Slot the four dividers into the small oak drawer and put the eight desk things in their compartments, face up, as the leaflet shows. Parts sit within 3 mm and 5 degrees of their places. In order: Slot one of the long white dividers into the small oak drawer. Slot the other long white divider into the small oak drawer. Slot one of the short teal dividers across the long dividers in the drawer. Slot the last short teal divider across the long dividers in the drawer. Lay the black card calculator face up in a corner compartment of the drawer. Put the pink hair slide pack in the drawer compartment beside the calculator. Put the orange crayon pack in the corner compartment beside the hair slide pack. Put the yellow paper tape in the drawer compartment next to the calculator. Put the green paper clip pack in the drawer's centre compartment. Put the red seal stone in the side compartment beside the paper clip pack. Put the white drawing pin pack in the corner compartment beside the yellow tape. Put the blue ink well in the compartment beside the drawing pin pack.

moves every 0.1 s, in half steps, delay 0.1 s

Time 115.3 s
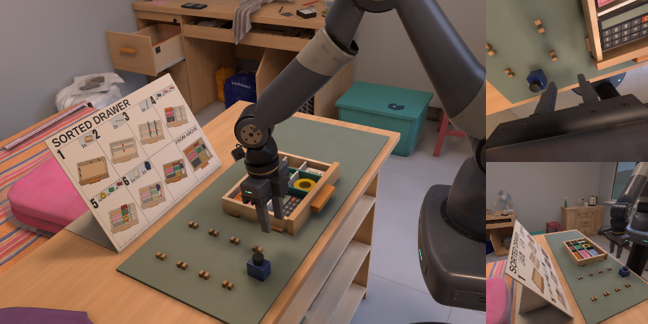C532 R503660440509600495558499581040e549536435

R470498442504502511500
R484498469502502507500
R495498488
R498500496
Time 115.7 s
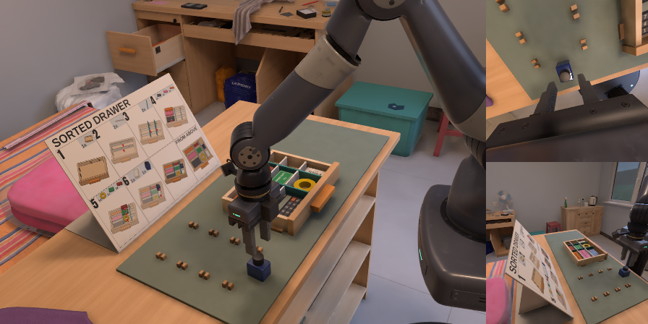C532 R496660427500600500559500581040e548536426

hold
hold
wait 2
R502498504
hold
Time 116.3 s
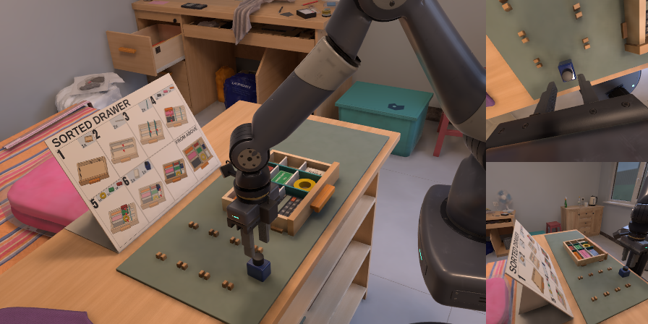C532 R496661426500600500559500581040e548536426

hold
R502500501
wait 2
R502502501
R502508501
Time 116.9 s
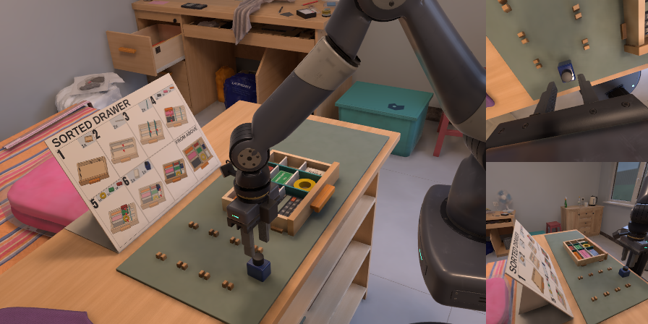C532 R496661426500600500559500581040e548536426

R503518500
R503526500
R501530498
R500528500502500501500
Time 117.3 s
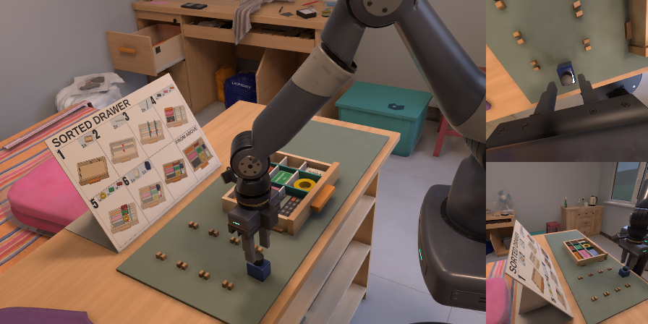C532 R496666426500600500559500581040e545539426

R502522501
R502512501
hold
R502500501
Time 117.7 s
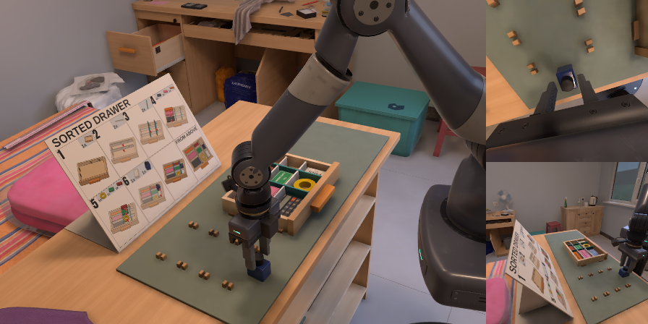C532 R496670426500600501559500581040e543541426

R502500501500500500478
hold
hold
hold
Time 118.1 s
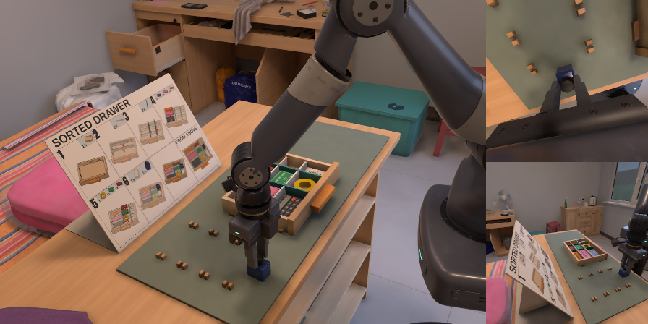C532 R496670426500600501559499581023e542542426

hold
hold
R503498500500500500494
hold
hold
R502498501
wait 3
R502490501
R502478501
R502460501
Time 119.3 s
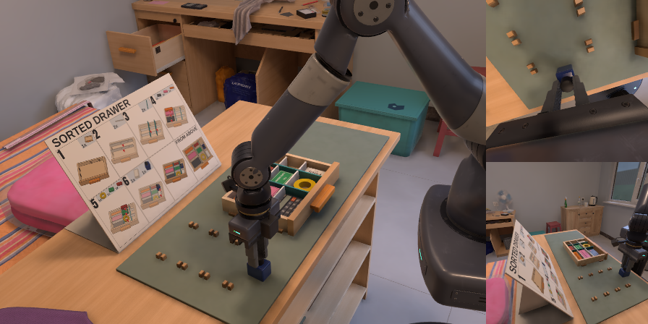C532 R496669426500600501559499581023e543541426

R502444501
R502436501
R504440508
R510454529
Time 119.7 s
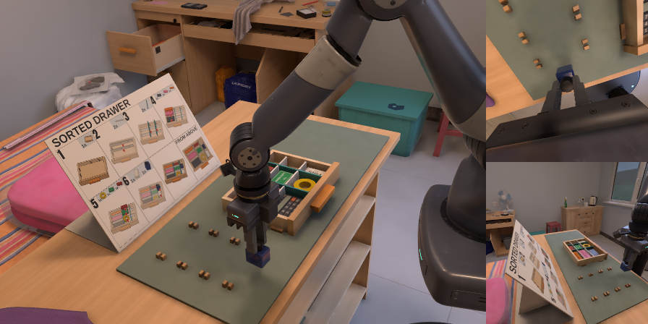C532 R496657426500600501559499581023e551534426

R517472555499498502500
R525486586
R532494612500498500500
R535498627501496498500
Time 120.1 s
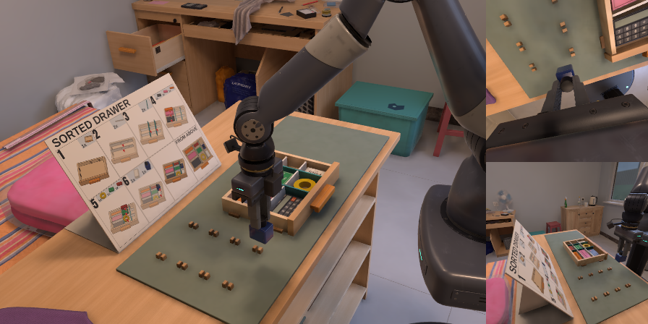C532 R500651441499600500558500581023e556530435

R538500633
R540500637500498500500
R539500638500496500500
R539500638
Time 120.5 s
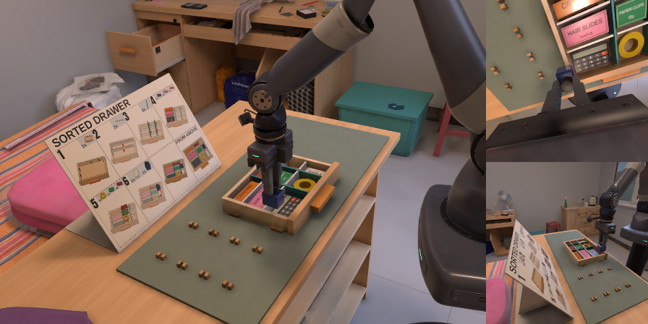C532 R507652467500600500557501582023e559531446

R539500638503496500500
R538500636
R538500633503498500500
R535504617501498498500
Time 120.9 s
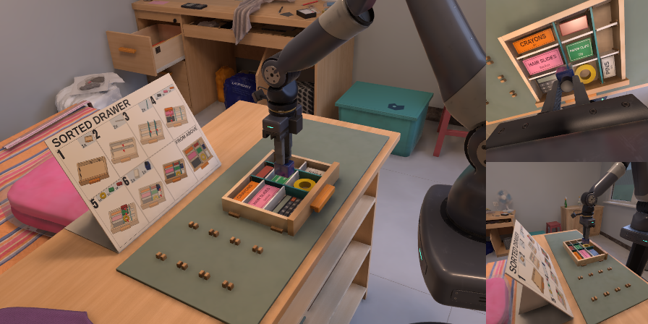C532 R515652497500600500555500584023e562534461

R528510598500496500500
R516520565
R511528537
R504526514503500500500
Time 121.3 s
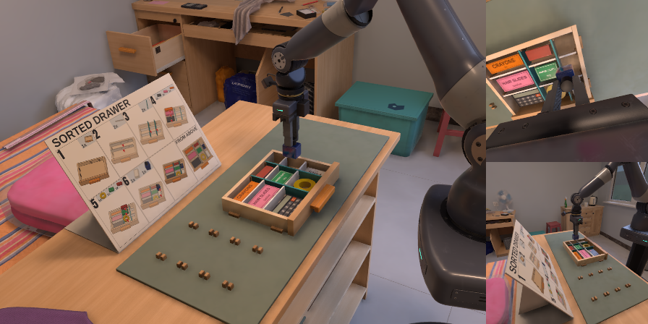C532 R521654518500600499553501585023e564540472

R502518501
hold
hold
R501498498
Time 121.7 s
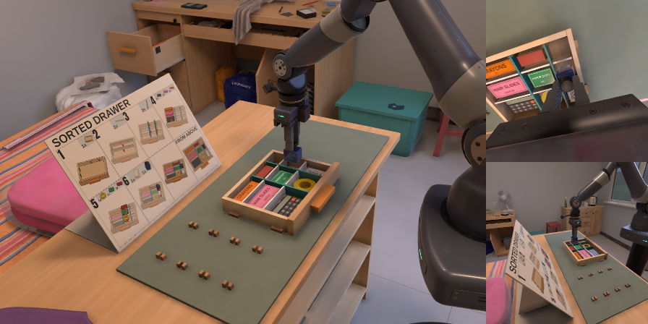C532 R522658520500600501553499585023e563542475

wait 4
R500498497
hold
hold
hold
R501502498
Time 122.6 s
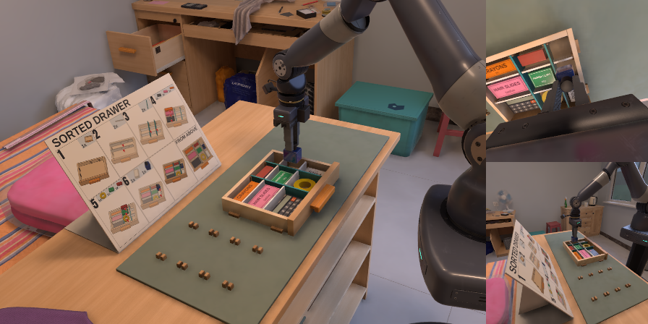C532 R521658520500600501553499585023e563542474

R501506498
R501512498
R503518500
R503526500
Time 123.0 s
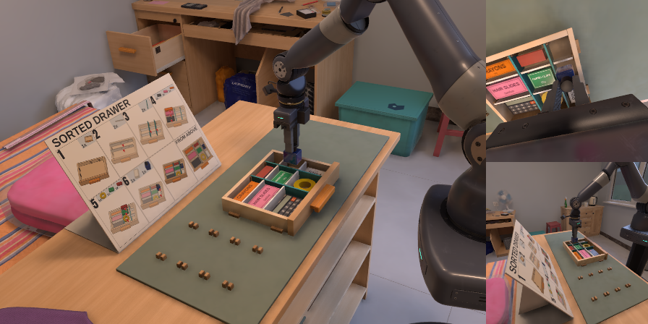C532 R521661520500600501553499585023e562544475

R501528498
R501524498
R501520498
R502514501
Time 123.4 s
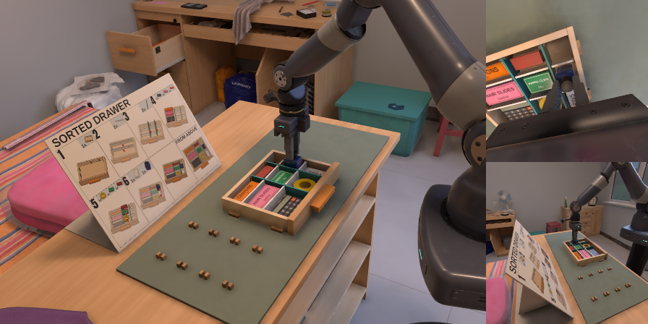C532 R521666520500600500553499585023e560546477

R500508500
hold
R501500498
hold
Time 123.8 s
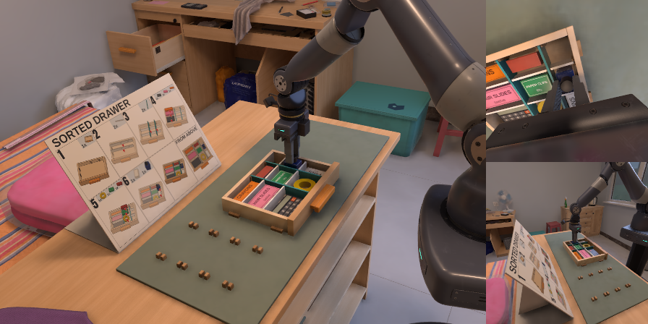C532 R521668520500600501553499585023e559548478

hold
R501500498500500500510
R501500498500500500509
hold
hold
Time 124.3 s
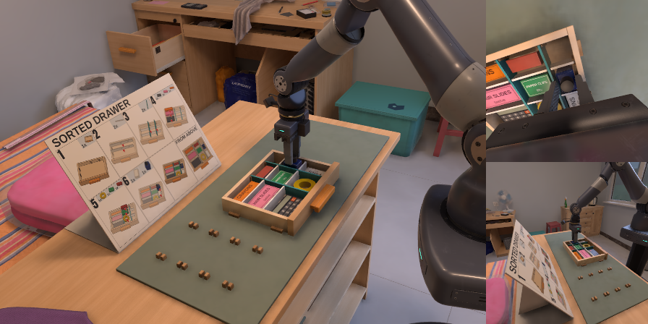C532 R521668520500600501553499585032e559548478

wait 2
R503490500
R503480500
R501462498
R501444496
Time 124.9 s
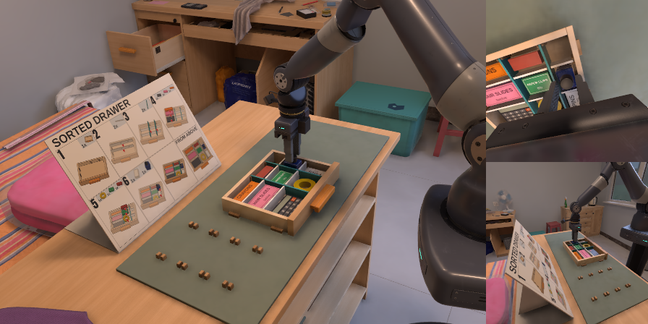C532 R522666520500600501553499585032e560547477

R508430478
R514424457
R519426443
R521438440
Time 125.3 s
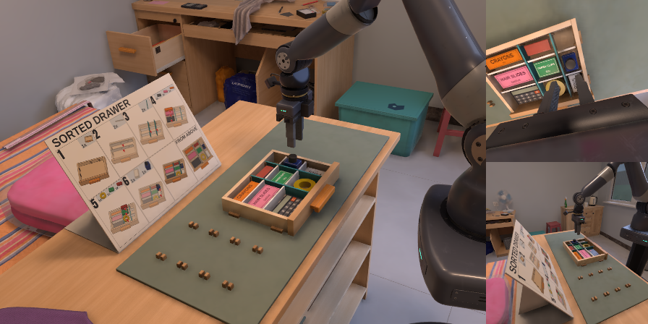C532 R524649512500600501553499585032e568534466

R516456456
R509474476
R505490491
hold
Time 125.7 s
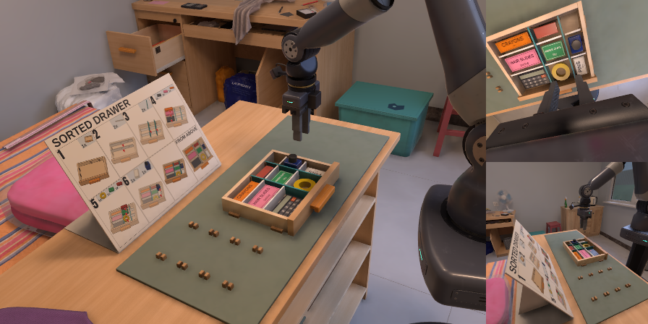C532 R526642505500600501553499585032e572529461

hold
hold
hold
hold
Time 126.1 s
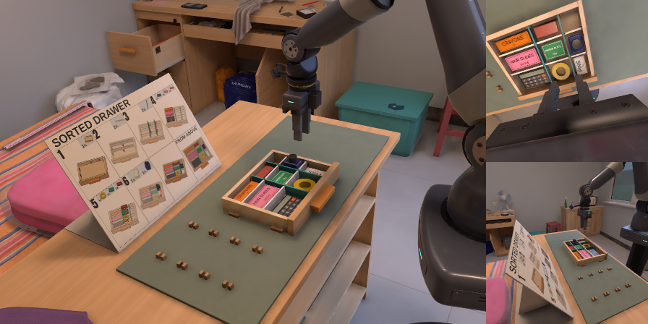C532 R527642505500600501553499585032e572529461

R501498498
hold
hold
hold
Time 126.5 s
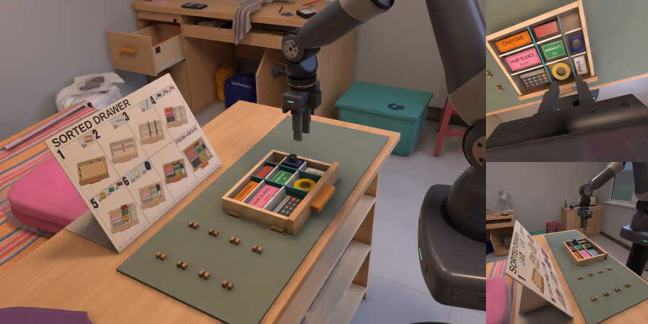C532 R527642505500600501553499585032e572529460

done
